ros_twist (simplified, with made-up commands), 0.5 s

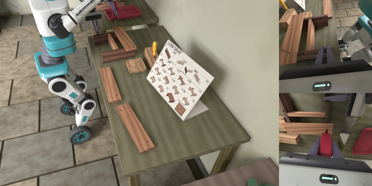R 504 84 248, 30 -6 -95, 21 98 0, 42. L 347 98 102, -5 -71 -70, -100 8 0, 10. Base. Camera -66 -1476 998, 32 64 -70, 90 -44 0

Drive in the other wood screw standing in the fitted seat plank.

right_twist: {linear: {x: 0.010, y: -0.147, z: 0.045}, angular: {x: 0.00, y: 0.00, z: 0.00}}
right_gripper: {position: 0.028}
left_twist: {linear: {x: 0.000, y: 0.000, z: 0.000}, angular: {x: 0.00, y: 0.00, z: 0.00}}
left_gripper: {position: 0.010}
cmd_vel: {linear: {x: 0.000, y: 0.000}, angular: {z: 0.000}}
